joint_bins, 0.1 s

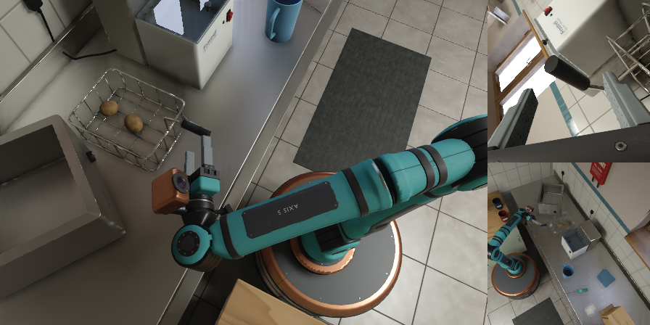R joints 2 -12 122 -82 101 52, 454 -235 1070, -26 -96 -6, 51 -9 -85, 70. Camera 497 93 1744, -18 -36 -92, -94 33 6

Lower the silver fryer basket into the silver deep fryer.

133 128 128 126 124 128 161
